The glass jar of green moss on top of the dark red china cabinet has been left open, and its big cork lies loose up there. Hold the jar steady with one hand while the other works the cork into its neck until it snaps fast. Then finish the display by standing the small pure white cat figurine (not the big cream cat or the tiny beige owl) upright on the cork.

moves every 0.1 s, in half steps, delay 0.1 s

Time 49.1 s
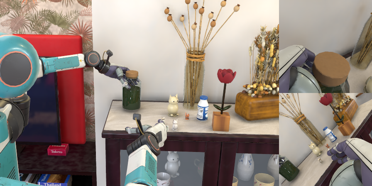C519 R507619516456521587589500545093t515486620i521608617m504609621r487610618l472605596e494612383 L495615621568567469459500409079t514499623i521403621m504406623r487407620l472408603e385589565

L496506499
hold
L498500498
hold
hold
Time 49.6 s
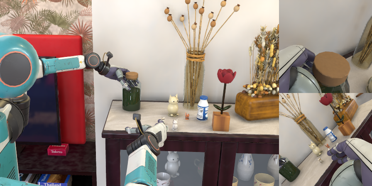C519 R507619516456521587589500545093t515486620i521608617m504609621r487610618l472605596e494612383 L495615621568567470459500409079t514499623i521403621m504406623r487407620l472408603e385589565

L498502498t501476499i499513502m500507500r501504500
Lt500501500i499500500m499500500r500501500
Li500499500m500499500r500499500
Lr500499500l500499500
Lt500499500i501500500m501499500r500498500l500498499
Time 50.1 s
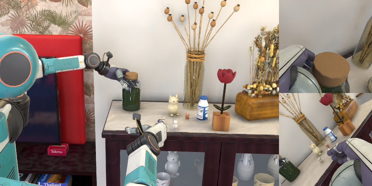C519 R507619516456521587589500545093t515486620i521608617m504609621r487610618l472605596e494612383 L495616621568567470459500409085t514502623i520400620m503405623r487406619l472408603e385589565

Lt500499500m500499500
Lt501504500i500497499m500495500r500495500l500496498
Lt501509499i500491495m500491500r500495501l500493496
Lt501511499i500487492m500489499r500489499
Lt501510497i500489492m500489497r501488497l501493496
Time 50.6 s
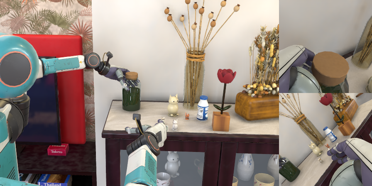C519 R507619516456521587589500545093t515486620i521608617m504609621r487610618l472605596e494612383 L495615621568567470459500409093t515510622i521392617m504396623r487399620l472401600e385589565

L500502500i500493494m500494497
Li500498498l500496497
L498500502t500501499i500500501r500498499l499496497
L493494505i500502502
L487486508i500503502
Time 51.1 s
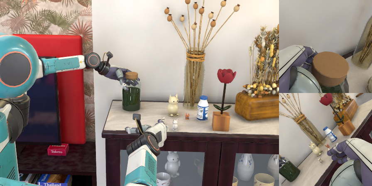C519 R507619516456521587589500545093t515486620i521608617m504609621r487610618l472605596e494612383 L494615621568567470459500409093t515515619i521386613m503390620r488390617l472395596e385589565

L480480509i500503502
L476472510i500503502
L471460514i500503502
L470452513
L474446510e498500500
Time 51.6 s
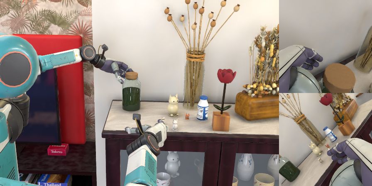C519 R507619516456521587589500545093t515486620i521608617m504609621r487610618l472605596e494612383 L488605625568567470459500409093t515516619i521390615m503390620r488390616l472394595e382588564

L481444507
L487448504
L491460503
L496474501
L498488500
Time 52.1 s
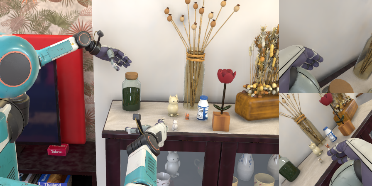C519 R507619516456521587589500545093t515486620i521608617m504609621r487610618l472605596e494612383 L484593626568567470459500409093t515516619i521391616m503390620r488390616l472394595e384587565

L498496500
hold
hold
hold
hold
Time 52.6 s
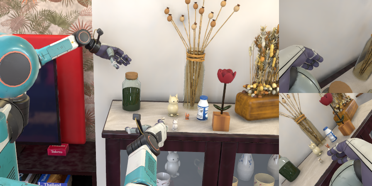C519 R507619516456521587589500545093t515486620i521608617m504609621r487610618l472605596e494612383 L484592626568567470459500409093t515516619i521391616m503390620r488390616l472394595e384587565

hold
L500504502
hold
hold
hold
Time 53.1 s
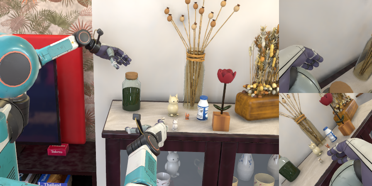C519 R507619516456521587589500545093t515486620i521608617m504609621r487610618l472605596e494612383 L484592627568567470459500409093t515516619i521391616m503390620r488390616l472394595e384587565

Lt500499500i501501501
Lt500498501i501502502m501500501r500507502l500501501
Lt500497502i502504503m502502502r500535503l500514507
Lt500496502i502505502m502504502r501565487l504543507
Lt500496502i502504502m502504502r503568464l508565488
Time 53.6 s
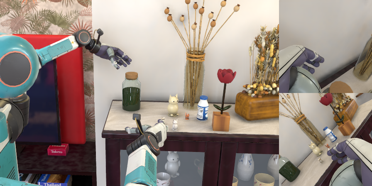C519 R507619516456521587589500545093t515486620i521608617m504609621r487610618l472605596e494612383 L484592626568567470459500409093t515513621i523394618m505392622r486423620l472409602e384587565

Lm501503501r505545463l510558471
Ll508534469
Ll503510484
Lr500501497l502501497
L499500492t500496500i500503501m500504500r500501495l501501496
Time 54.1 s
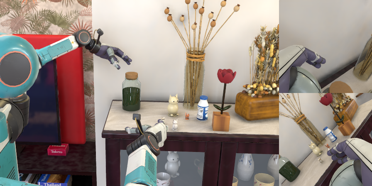C519 R507619516456521587589500545093t515486620i521608617m504609621r487610618l472605596e494612383 L484592626568567470459500409093t515510622i524397619m506395623r491467583l481467575e384587565

L503496480500498500500t500493500i500506502m500508500r500501495l501501496
L508494461502496502500t500490500i500509503m500511501
L516492438503494507500t500489500i500510503m500511501
L527496421503492509500t500489500i500511502m500511500e481480491
L536504413503492509500t500488500i500511502m500511500e493478495
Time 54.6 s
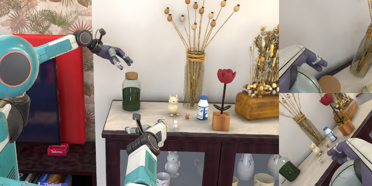C519 R507619516456521587589500546093t515486620i521608617m504609621r487610618l472605596e494612383 L488591614566570474464500407074t515497622i524408622m506408623r491468579l482468571e379583563

L544516414503492509500t500490500i500511501m500511500e502482498
L550530417503490509500t500492500i500511500m500511500e519488505
L555540420501490508500t500494500m500505500
L557544422501492508500t500495500i500500499m500504500
L559544422503492509500i500500499
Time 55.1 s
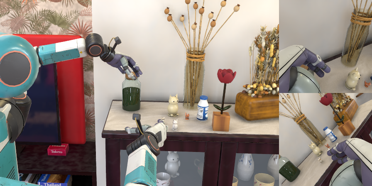C519 R507619516456521587589500545093t515486620i521608617m504609621r487610618l472605596e494612383 L502599592562576481472499404048t515485622i524422623m506421623r491468579l482468571e385580564

L557544424503492509500t499500500i500501500
L556546426503490509500t500499500
L558550428503490509500t500495499i500504501m500504499r500501498l501500499
L559556436501492506500t500500499i500500501m500500499r500500499l501500500
L558560451501496504500t499500500i500499500
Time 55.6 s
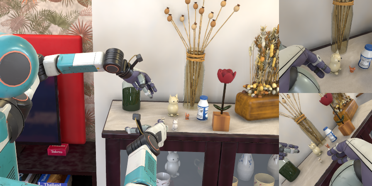C519 R507619516456521587589500545093t515486620i521608617m504609621r487610618l472605596e494612383 L518612572557581488480500402041t515481622i524424623m506424623r491469578l482468570e405587568

L550560465502498502500t500502500l500500501
L540554478
L528542488
L517528493
L509516497
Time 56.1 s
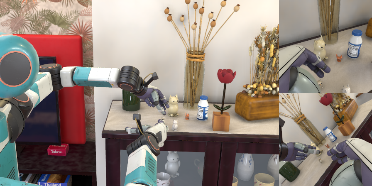C519 R507619516456521587589500545093t515486620i521608617m504609621r487610618l472605596e494612383 L528624567557582489481500402045t515482622i524422623m506422622r491468578l482468570e416594568

hold
hold
hold
L504510499t500498500i500502500m500502500
L512520498t500492499i500504500m500503500r500501499l501500499
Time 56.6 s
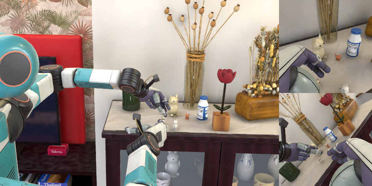C519 R507619516456521587589500545093t515486620i521608617m504609621r487610618l472605596e494612383 L529626567557582489481500402045t515482622i524422623m506423622r491468578l482468570e417595568

L519526497t500499500i500501500m500500501r500501500l501500500
L519528497t500496500i500503500m500501500
L517526495t500502501i500499500
L513522496500500500500
L511520498i500499500
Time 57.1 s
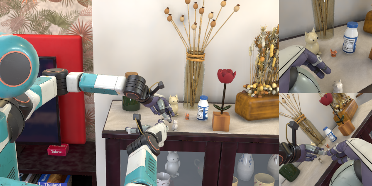C519 R507619516456521587589500545093t515486620i521608617m504609621r487610618l472605596e494612383 L534632566556582489481500402040t515479622i524425623m506425622r491469578l482468570e422599567

L511520498r500500499
L513520496t500501500
L512518498
L509516497
L507514497
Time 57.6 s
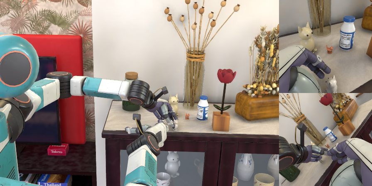C519 R507619516456521587589500545093t515486620i521608617m504609621r487610618l472605596e494612383 L537637565556582489481500402041t515480622i524424623m506425622r491469578l482468570e425601566

hold
hold
hold
hold
hold
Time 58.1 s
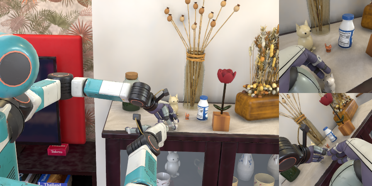C519 R507619516456521587589500545093t515486620i521608617m504609621r487610618l472605596e494612383 L538638565556582489481500402041t515480622i524424623m506425622r491469578l482468570e426602566

L500502500t500496500i500504500m500502501
Lt500492500i500507500m500506501
Lt500489500i500510500m500509500
Lt500489500i500511500m500511500
Lt500491500i500506500
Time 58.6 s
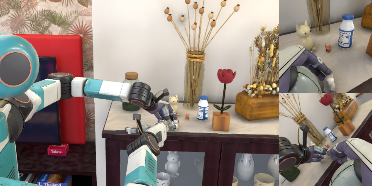C519 R507619516456521587589500545093t515486620i521608617m504609621r487610618l472605596e494612383 L538638565556582489481500402022t515471622i524434623m506433623r491469578l482468570e426602566

Lt500499500i500506499m500505500
Lt500496498i499502500m500501499
Lt501491496i499505499m500504498r500501497l501500498
Lt501484494i499505499m500505497r500501496l501501496
Li499507498r500501496l502501496
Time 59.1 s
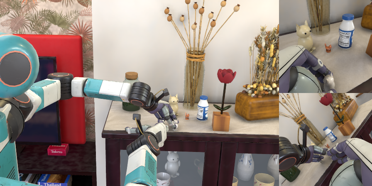C519 R507619516456521587589500545093t515486620i521608617m504609621r487610618l472605596e494612383 L538638565556582489481500402019t515470622i524436623m506435623r492470576l482469568e426602566

Li499508498m500507497r500501496l502501496
Lr500501496l502500496
Lt502486496i499507499r500501496l501501496
Lr500501496l501501496
Lr500501496l500500497
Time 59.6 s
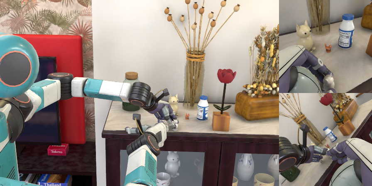C519 R507619516456521587589500545093t515486620i521608617m504609621r487610618l472605596e494612383 L538638565556582489481500402018t515469622i524437623m506435623r492471571l484470562e426602566

L498496500
L498484500t502488496i499505499m500505498r500501496l500500498
L498460502t502489497i499504499m500504499r500501496l500500498
L495438505r500500496
L488420514500502500500l500499499
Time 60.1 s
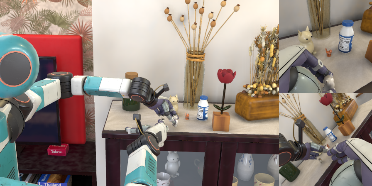C519 R507619516456521587589500545093t515486620i521608617m504609621r487610618l472605596e494612383 L537629566556582489481500402018t515470622i524437623m506435623r492472567l483470558e425600566

L478412527r500500497
L470408536
L465408539500502500500
L463412545
L460416548
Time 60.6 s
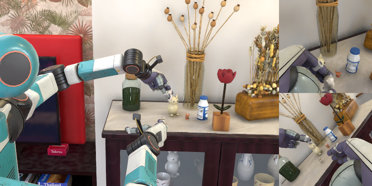C519 R507619516456521587589500546093t515486620i521608617m504609621r487610618l472605596e494612383 L529604575556582488479500402018t515470622i524437623m506435623r492472565l483469557e419594568

L455426556500502500500
L447440565
L442458574500502500500
L437476579
L434488583e445486499
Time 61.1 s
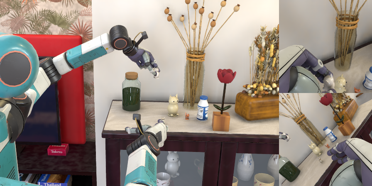C519 R507619516456521587589500546093t515486620i521608617m504609621r487610618l472605596e494612383 L515589594556582487478500403018t515470622i524437623m506435623r492472565l483469557e408588568

L432498582500502500500e448490498
L435502581t503489496r500499498
L435502581
L442506572500500500500
L452508557
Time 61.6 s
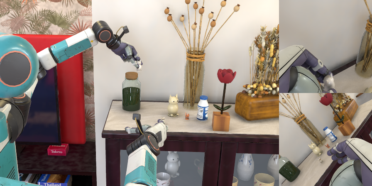C519 R507619516456521587589500545093t515486620i521608617m504609621r487610618l472605596e494612383 L497589615556582486476500403018t515470622i524437623m506436623r492472564l483469557e395585567

L467512539t502487496m500505498
L482516522t502489496
L493514507
Lm499504499
hold
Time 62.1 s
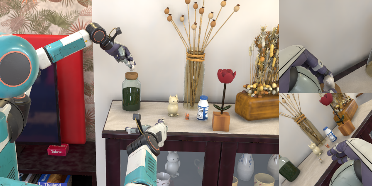C519 R507619516456521587589500545093t515486620i521608617m504609621r487610618l472605596e494612383 L493592621556582486476500403018t516470622i524437623m506436623r492472564l483469557e392585566

hold
L498508498
L499516496
L499516496500502500500
L498514498
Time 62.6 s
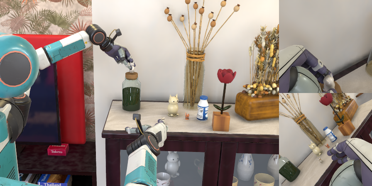C519 R507619516456521587589500545093t515486620i521608617m504609621r487610618l472605596e494612383 L493594621555582486476500403018t516470622i524437623m506436623r492472564l483469557e391584566

L500512498
L500510498
hold
Lt501488497i499505499
Lt501487496i499506499m500505498
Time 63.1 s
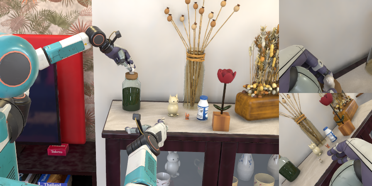C519 R507619516456521587589500545093t515486620i521608617m504609621r487610618l472605596e494612383 L493595621556582486476500403018t516470622i524437623m506436623r492472564l483469557e390584566

Lt501485496i499507499m500506498
Lt501489497i499505499m500504499
Lt500496499i500502500m500501500r500500499
Lt500501500i500499500m500499500r500500501l500500501
Lr499500500l499500500
